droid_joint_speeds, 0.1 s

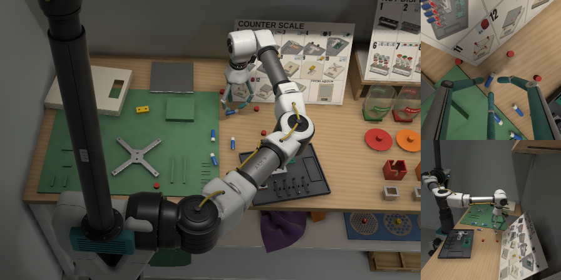R joints 91 43 -81 62 -97 92 -4, 689 -301 832, 0 0 -100, -92 -39 0, 36, tips 0 -24 200, 21 12 200, -21 13 200. Torso joints 256. Base. Camera -441 -216 2161, 59 -1 -81, 5 -100 5

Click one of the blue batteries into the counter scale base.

[-0.11, 0.02, -0.02, 0.01, -0.01, -0.10, -0.08, 0.79, 0.000, 0.000, 0.000, 0.000, 0.000, 0.000, 0.000, 0.000, 0.000, 0.000, 0.000, 0.000, 0.00]
